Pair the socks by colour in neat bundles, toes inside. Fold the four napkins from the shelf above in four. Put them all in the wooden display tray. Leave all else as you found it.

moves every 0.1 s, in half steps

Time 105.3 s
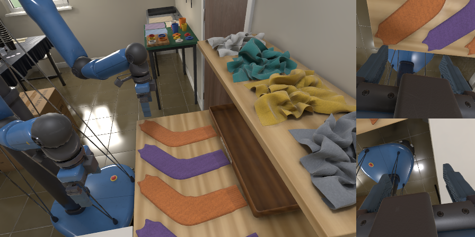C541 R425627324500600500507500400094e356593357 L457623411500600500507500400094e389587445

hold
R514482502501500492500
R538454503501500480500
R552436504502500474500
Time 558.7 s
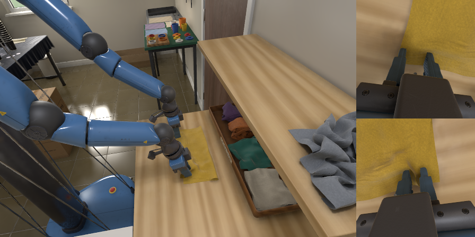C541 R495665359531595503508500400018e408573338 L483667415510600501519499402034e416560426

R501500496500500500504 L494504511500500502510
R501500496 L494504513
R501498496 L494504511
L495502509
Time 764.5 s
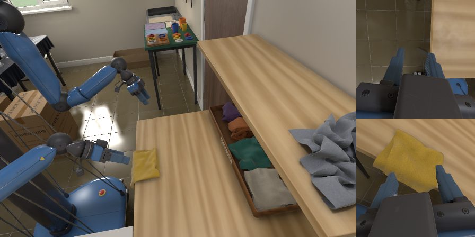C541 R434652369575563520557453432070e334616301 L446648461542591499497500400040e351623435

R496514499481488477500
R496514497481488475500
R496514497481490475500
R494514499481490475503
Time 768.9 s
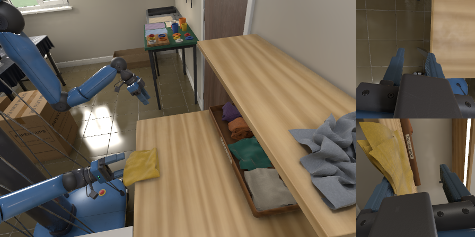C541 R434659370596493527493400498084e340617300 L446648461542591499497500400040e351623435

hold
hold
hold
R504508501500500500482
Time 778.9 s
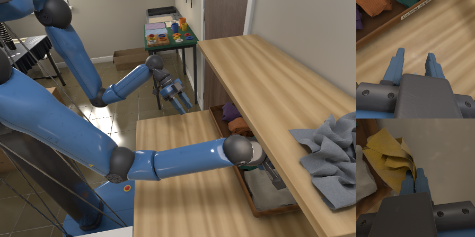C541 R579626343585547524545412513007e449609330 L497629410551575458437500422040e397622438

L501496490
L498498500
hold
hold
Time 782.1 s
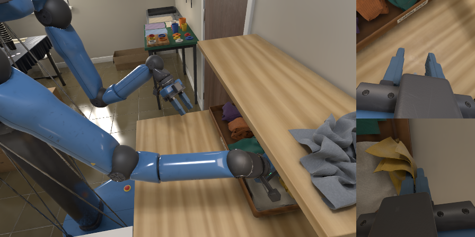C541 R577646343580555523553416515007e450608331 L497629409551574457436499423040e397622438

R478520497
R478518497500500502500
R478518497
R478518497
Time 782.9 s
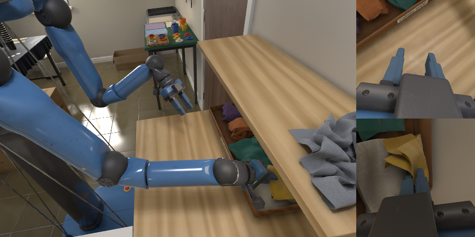C541 R567654341580556523554417515007e441614330 L497629409551574457436499423040e397622438

R480514497
R478514497
R478512497
R476512497
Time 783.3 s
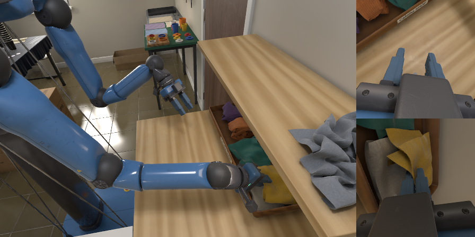C541 R563656341580556523554417515007e436616330 L498629409551574457436499423040e397622438

R478514497
R486506498
hold
R500500500
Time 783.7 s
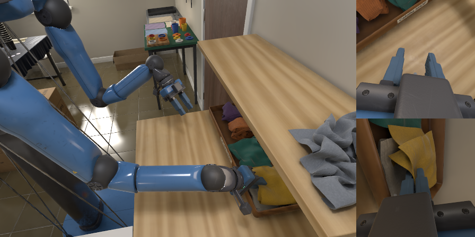C541 R559658340580556523554417515007e433617330 L497629409551574457436499423040e397622438

hold
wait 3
R496502499500500502500
R492502499497500504510
R494498501497500504507
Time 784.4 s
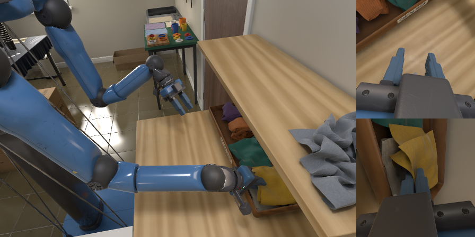C541 R559659340579557523555418516007e433617330 L498629409551574457436499423040e397622438

R500494502500500502515
R504492501
R506492501500500500511
R506492501
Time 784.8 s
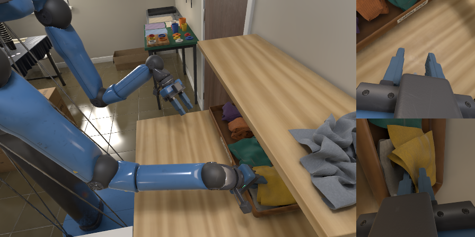C541 R559657340578558523555418516014e433617330 L497629409551574457436499423040e397622438

R502494500
R492490499
R484488496
R481486493
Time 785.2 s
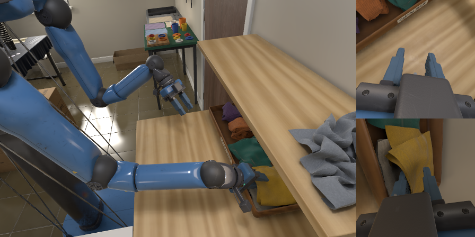C541 R558655340578558523555418516028e432617330 L498629409551574457436499423040e397622438

R479486495
R479486495
R479484493
R479484493
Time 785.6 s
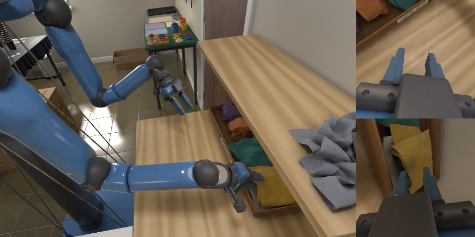C541 R553652339578558523555418516028e427619330 L497629409551574457436499423040e397622438

R479484495
R486490498
R496496499
hold
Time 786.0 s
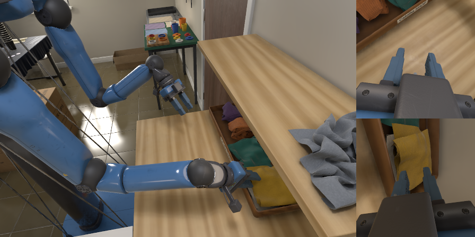C541 R550650338578558523555418516028e424620330 L497629409551574457436500423040e397622438

hold
hold
R494492497510510503500 L505488495500494500500
R486486496519518509500 L511478492500486500500
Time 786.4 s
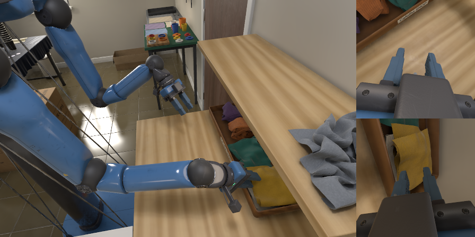C541 R550649338578558522557419512028e424620330 L498628409552574458437499422040e398622438

R484486496521522511500 L513474492500482500500
R484488496521522511500 L511476492500482500500
R484486496521520511500 L511474492500482498500
R486484496521520509500 L513474492500482498500
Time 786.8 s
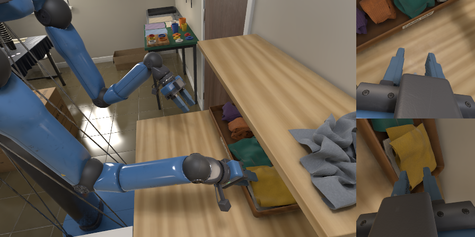C541 R547647337577561519563423492028e422620331 L500623407557574464447500415040e401622437

R487486494521522509500 L513476492500482500500
R484486496521522511500 L511476492500482500500
R484486496521520511500 L511474492500482500500
R484486496521520511500 L511474492500482500500
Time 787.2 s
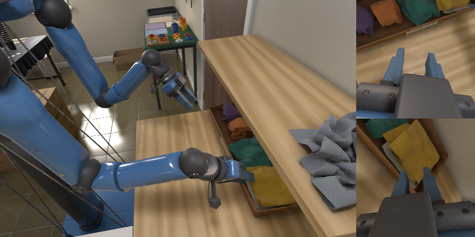C541 R543643336575564517566432467028e421621331 L504617405562574474461500408040e405621434

R484486496521520511500 L513474492500482500500
R486486496521522509500 L511476492500482500500
R489488494521522509500 L511476492500482500500
R489488492519522509500 L511476492500482500500
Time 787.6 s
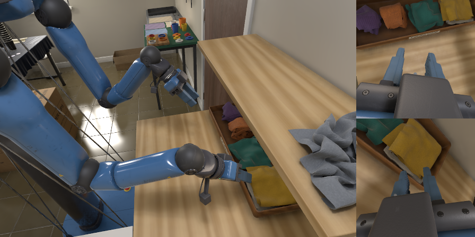C541 R540640335572567515563445446028e420621331 L506611403565574483475500403040e410619431

R491486491519522509500 L511474492500482500500
R491486491519522507500 L511474492500482500500
R493488491517522507500 L511476492500482500500
R491488493517522509500 L511476494500482500500
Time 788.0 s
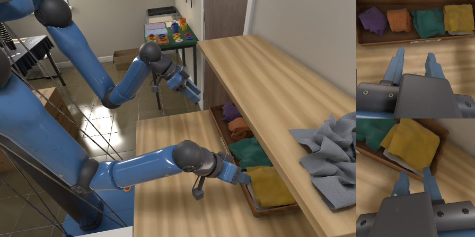C541 R538638333571569512555457428028e420621330 L509606401566574492489500401040e416617427

R491486493519522509500 L511476494500484500500
R491488491519524507500 L511476494500484500500
R491488491519524507500 L507486495
R491488493519522509500 L500496498
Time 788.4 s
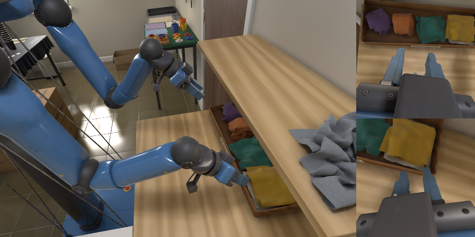C541 R536635331569572510543472414028e421621330 L511602400567574500500500400040e421615423

R491486493519522507500 L498498500500500500500
R491486493519522507500
R491488493519522509500
R493488493519522509503
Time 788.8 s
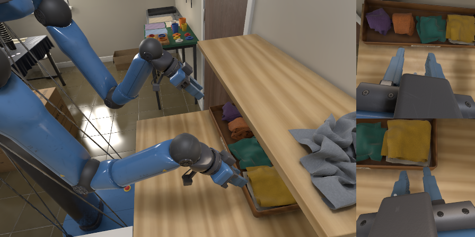C541 R534632329566575510528488405028e422620330 L511601400567574500500500400040e421614423

R491488493517522507500
R491488493517522507500
R495492495511514506500
hold
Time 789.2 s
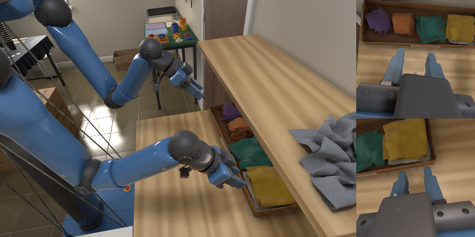C541 R532630328564577509514500401031e423620329 L511601400567574500500500400040e421614423

hold
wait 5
R498500502
hold
hold
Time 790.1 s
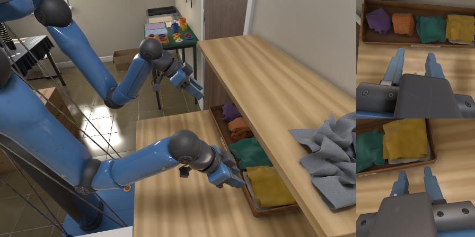C541 R532630328563577509514500401031e423620330 L511601400567574500500500400040e421614423

R500498500
hold
R499494496
R491472478500500498500
R485448461
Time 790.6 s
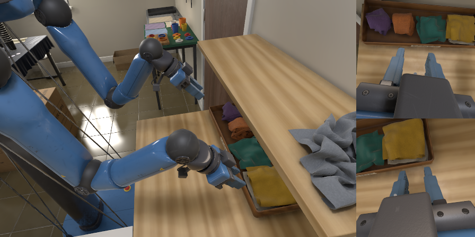C541 R531626325564576509514500401031e424620329 L511601400567574499500500400040e421614423

R483436453500500498500
R481434453500500498500
R481436453500500498500
R483436453500500498500
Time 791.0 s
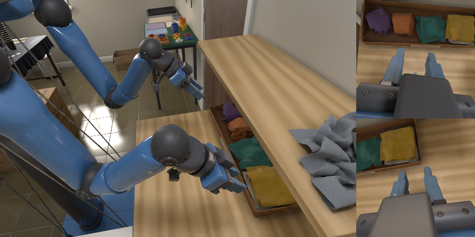C541 R527611314565575510514501401031e428618325 L511601400567574499500500400040e421614423

R483436451
R482442455500500498500
R488464472
hold
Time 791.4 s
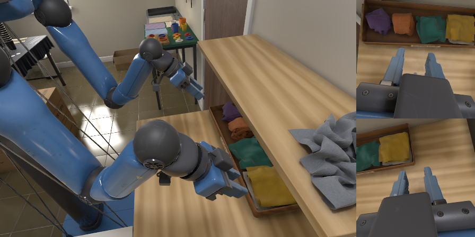C541 R524601306566574510514501401031e433616320 L511601400567574500500500400040e421614423

hold
hold
hold
R500498500
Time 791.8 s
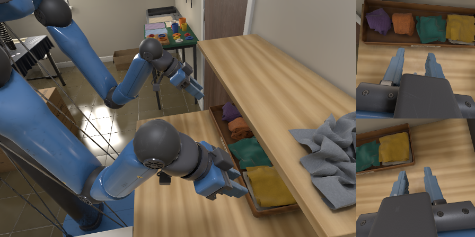C541 R524601306566574510514501401031e433616320 L511601400567574500500500400040e421614423

R500492500e500494500 L500494500e500494500
R500482500e500482500 L500482500e500482500
R500472500e500472502 L500470500e500470500
R500462500e500462500 L498460500e500462500
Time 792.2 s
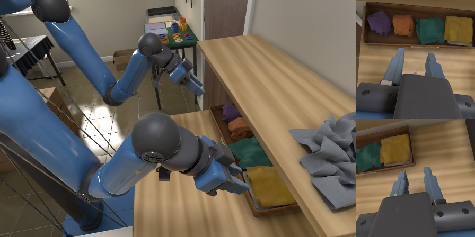C541 R524596306566574510514501401031e433612320 L511596400567574500500500400040e421611423

R498452500e504456499 L498452500e502456498
R498446500e507454497 L500448500e507454497
R500452500e504458499 L500454500e502458498
R500460500e500460500 L500460500e500460500
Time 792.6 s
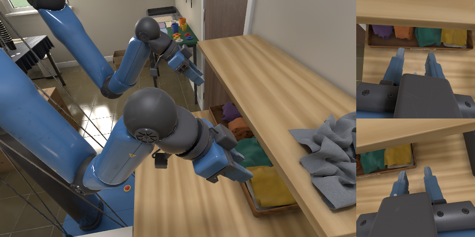C541 R524585306566574510514501401031e435602319 L511586400567574500500500400040e422601422

R500462502e498460502 L500460500e498460500
R500460502e498460502 L500458500e498458500
R500458500e500458500 L498460502e498460500
R498458500e500460500 L498460502e498460500
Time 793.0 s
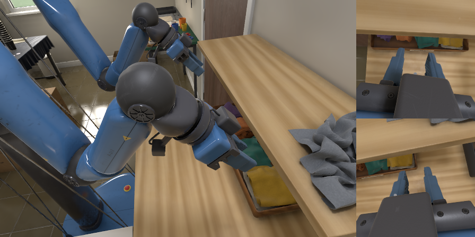C541 R524576306566574510514501401031e435593319 L511577400567574500500500400040e422592423

R498460500e500460500 L500460500e500460500
R500462500e498460500 L500460500e500460500
R500460500e500460500 L500460500e500460500
R500458500e500460500 L500458500e500460500
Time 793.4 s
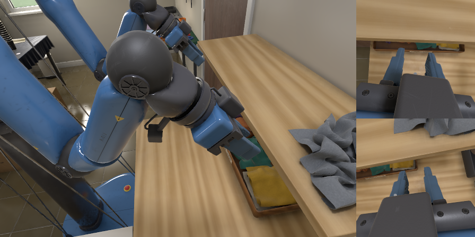C541 R524567306566574510514501401031e434584319 L511567400567574500500500400040e422583423

R500458500e500460500 L500458500e500460500
R500460500e500460500 L500460500e498460500
R500464500e496462501 L498464500e496462501
R498472500e492464503 L498472500e492464503
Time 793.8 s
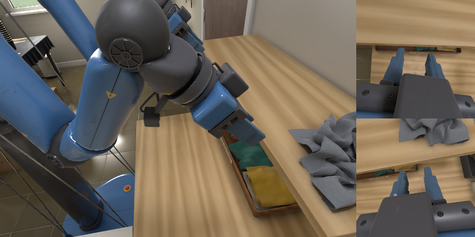C541 R524559306566574510514501401031e434575319 L511559400567574500500500400040e421574423

R498482500e492476503 L500482500e493476503
hold
hold
hold
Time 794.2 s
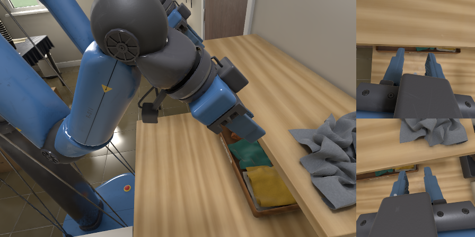C541 R524558306566574510514501401031e433572320 L511558400567574500500500400040e420571423

hold
hold
R519498495497500508500
R540498490496500516500
